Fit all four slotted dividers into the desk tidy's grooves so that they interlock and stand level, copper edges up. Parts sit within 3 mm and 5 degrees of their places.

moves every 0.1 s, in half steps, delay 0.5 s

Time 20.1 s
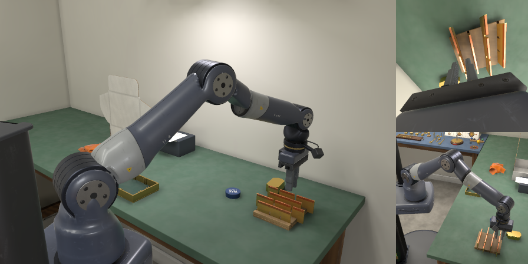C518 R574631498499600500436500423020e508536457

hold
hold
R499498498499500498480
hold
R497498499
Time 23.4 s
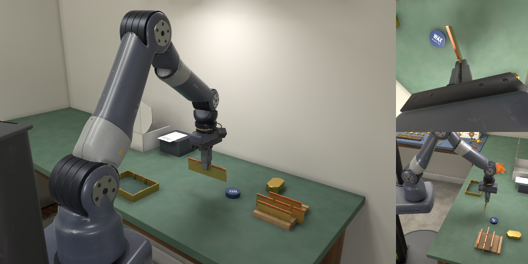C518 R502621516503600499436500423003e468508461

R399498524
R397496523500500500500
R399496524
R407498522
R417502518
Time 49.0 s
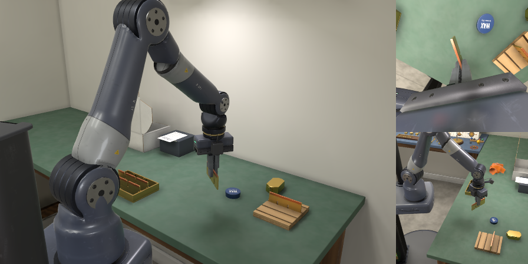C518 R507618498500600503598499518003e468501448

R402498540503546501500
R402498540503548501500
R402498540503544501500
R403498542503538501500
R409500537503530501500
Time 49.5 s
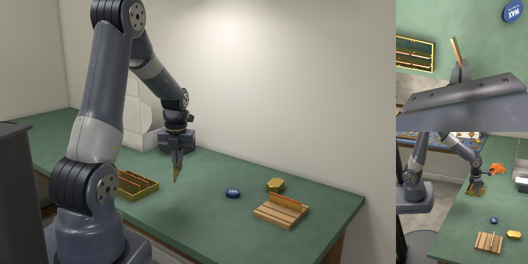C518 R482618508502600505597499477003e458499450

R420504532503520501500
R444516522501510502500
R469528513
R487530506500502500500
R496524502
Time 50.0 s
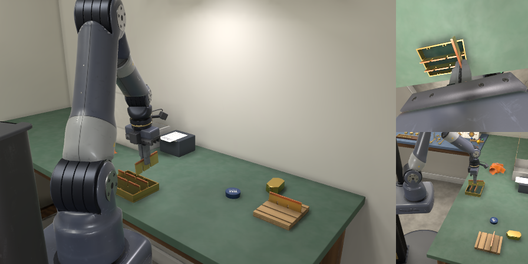C518 R453618521505600505580499439003e445501456

R501512497
hold
R502498499
hold
hold
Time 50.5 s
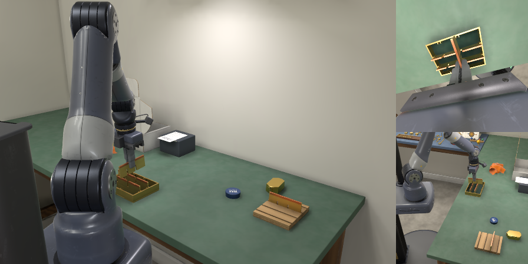C518 R444624524505600505576499435003e441504462

hold
R503498497
hold
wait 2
R503506497
R502514495501498502500
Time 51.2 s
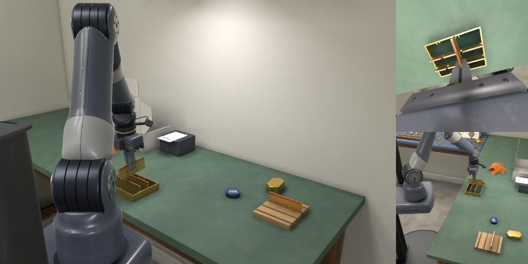C518 R444625524505600505576499435003e441504463

R500516496
R501514497
R501514497
R501516497
R502516499
R500512500
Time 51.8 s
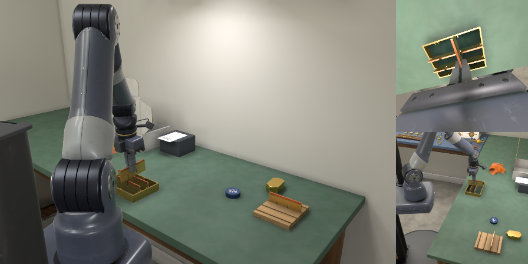C518 R444628524504600506577500436003e442505464

R500508500
R499506498
R498504496
hold
R500502496498500501500
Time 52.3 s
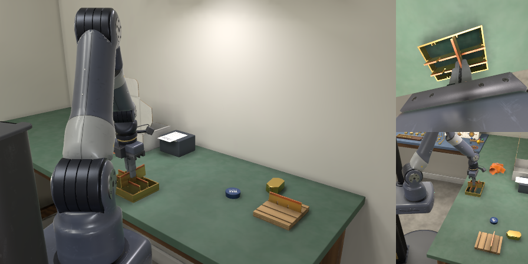C518 R444632523504600505577500436003e442507467

R501504497495500504500
R502508499493500505500
R502512499493500505500
R502514499495500504500
R502514499497500503500
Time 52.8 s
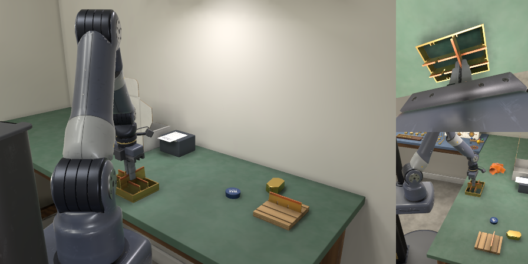C518 R444634523504600505577500436003e442508468

R502514499
R502512499
R501508497500500500500
R501504497
hold
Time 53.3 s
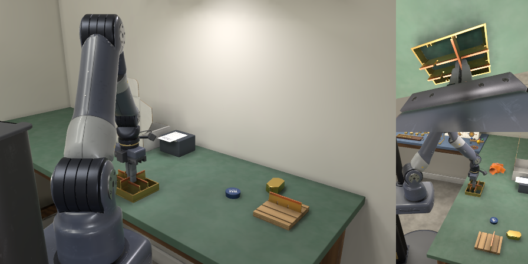C518 R444638524500600500577500436003e443510472

hold
R501502497500500500517
hold
hold
hold
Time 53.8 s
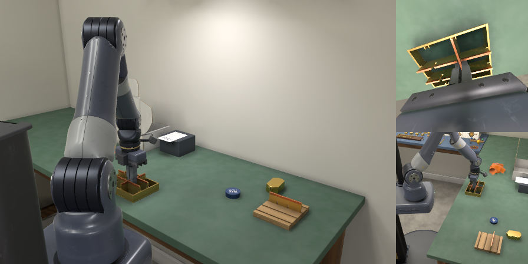C518 R444640524499600500577500436003e443512474

hold
hold
hold
hold
hold
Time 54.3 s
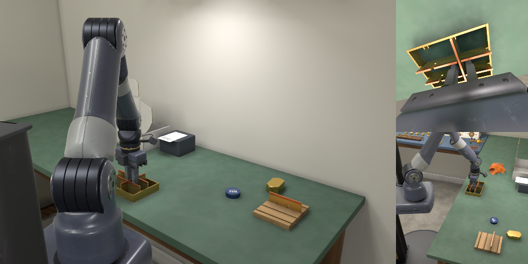C518 R444640524499600499577500436020e443512474

hold
hold
R501480497
R503458497
R513438494
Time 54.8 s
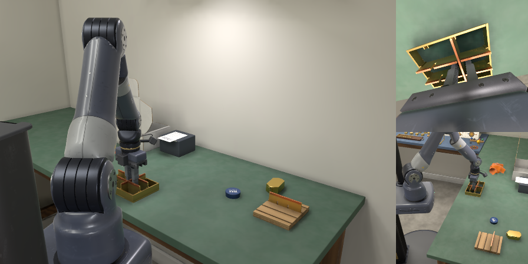C518 R444640524499600499577500436020e443512474

R527428491500496500500
R550440485500490500500
R576462478500482500500
R594484475499472498500
R604494473501464497500
R606500472499458498500
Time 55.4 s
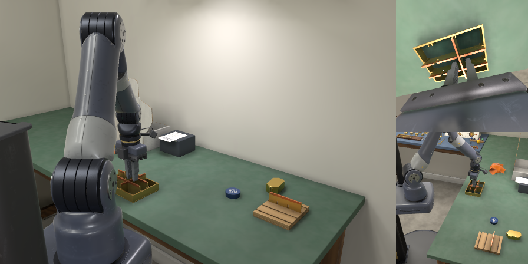C518 R445632523499600499577500436020e444508469

R609500470499454498500
R607500471500452500500
R607498471500452500500
R606500472501454497500
R607500471501452497500
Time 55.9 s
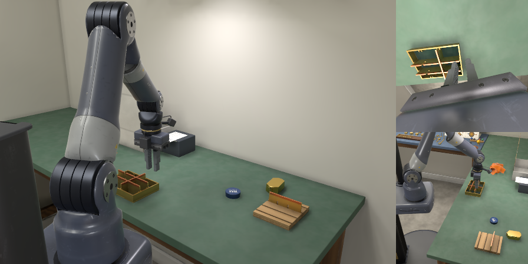C518 R466623518500600500589500453020e452504460

R606500472499452498500
R607498471499452498500
R606498472499454498500
R606498472499454498500
R606500472501452497500
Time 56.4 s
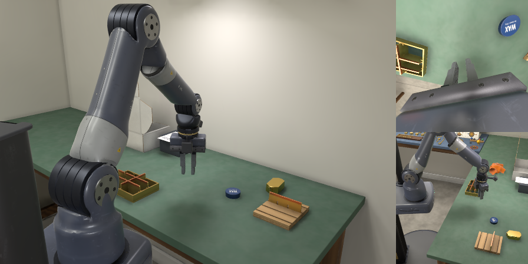C518 R499623510499600500600501501020e468506457

R606498472501452497500
R607498469499456498500
R605498470499460498500
R604500473499468498500
R596502474499476498500
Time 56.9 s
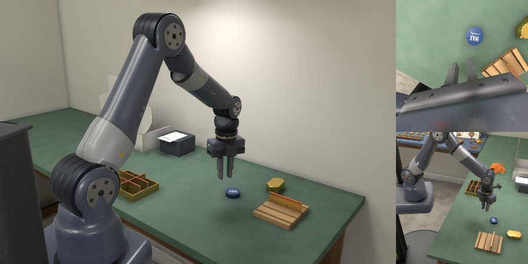C518 R528623502499600500590501544020e483512455

R576512478500486500500
R553522486
R527526493
R509522496501500497500
R502512499
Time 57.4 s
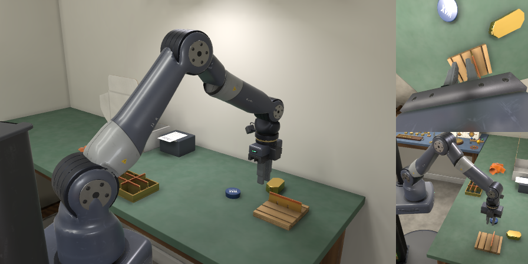C518 R557624495500600500568500573020e498522453

hold
hold
hold
hold
hold
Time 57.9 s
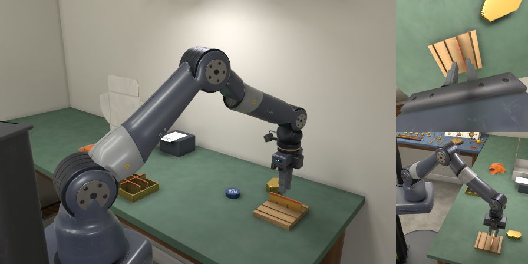C518 R567629492499600500565500576020e504528454

R496500500
hold
R497498499
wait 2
R500510500
R500524500
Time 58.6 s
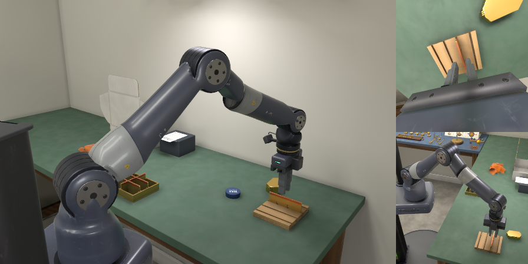C518 R567630492500600500565500576020e504528454

R500534500
R498534501
R498528501
R499520498
R499508498
R499502498
hold
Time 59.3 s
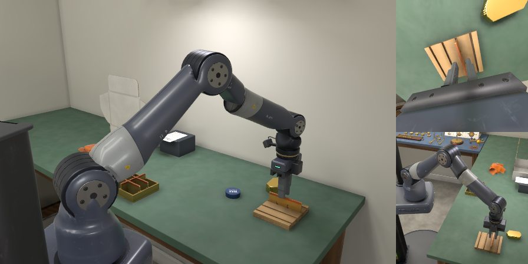C518 R567636492500600500565500576020e506531455

R499498498500500500480
hold
hold
hold
hold
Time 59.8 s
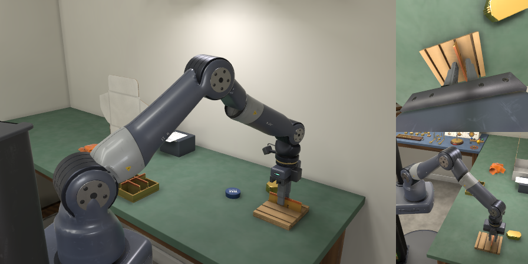C518 R567639493500600500565500576020e507533455

hold
R497484499
R497468499
R497444499
R492428501
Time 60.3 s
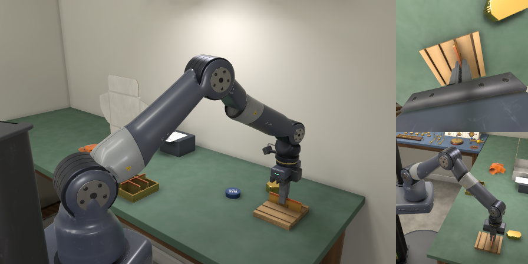C518 R567639492500600500565500576003e507533455

R475422507500498500500
R455426511500494500500
R430448519500488500500
R412472527500480500500
R398488531501472502500
R394496532501466502500
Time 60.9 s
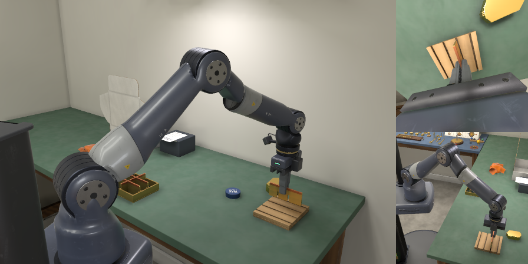C518 R566627493500600500565500576003e502525453

R394498532499460503500
R393498531499458503500
R393498531502458504500
R393498531502458504500
R396498532501458502500
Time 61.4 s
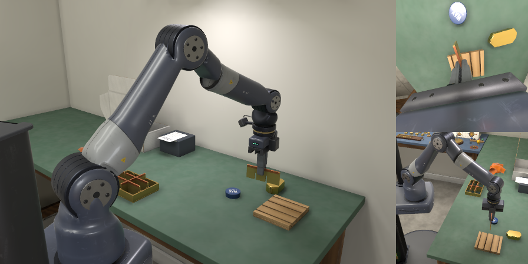C518 R544617500499600501550500587003e487513454

R394498532499458503500
R393498531500458504500
R395498530502458504500
R395498530501458502500
R395498530499458503500
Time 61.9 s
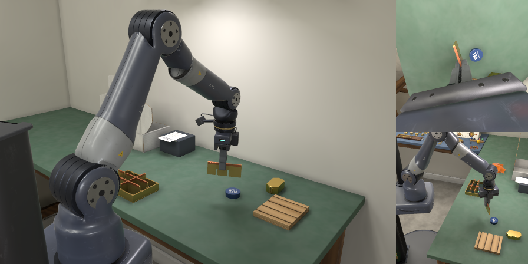C518 R518617508497600500516500599003e475508455

R396498532499458503500
R396498532499458503500
R395498530499458503500
R395496530499458503500
R395496530499462503500
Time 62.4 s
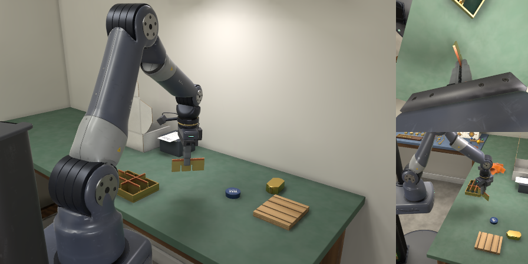C518 R486617517496600498471501596003e460504459

R396498532499468503500
R403500528499476503500
R413502525501484502500
R440516517501492502500
R465528511
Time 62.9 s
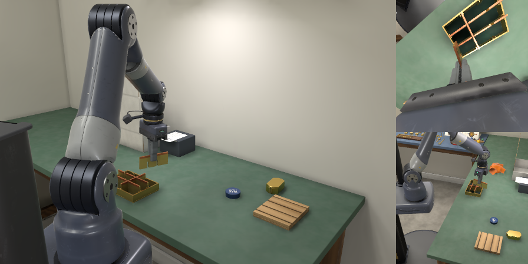C518 R457617526495600495436501577003e448505464

R486532504
R497524499
R501512497
hold
hold
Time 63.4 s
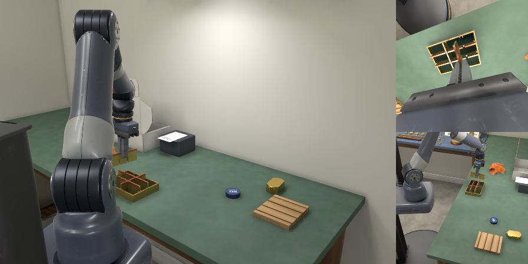C518 R435619533495600493424501565003e440509469

hold
hold
R504498498
R506498498
R503498497
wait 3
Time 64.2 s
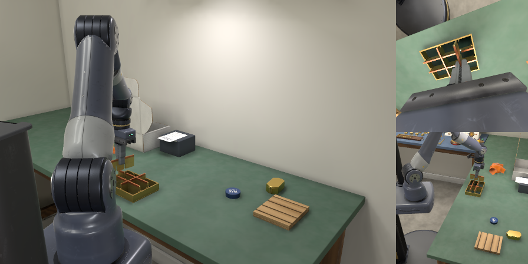C518 R433625533495600493424501565003e439511472

R502504499
R502512499502498499500
R501516497
R499514498
R499514498
R501516497
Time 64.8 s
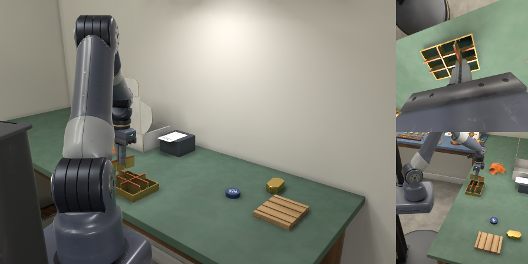C518 R434625533495600493424501565003e439511473

R501514497
R502512499
R502510499
R502506499
R503502501
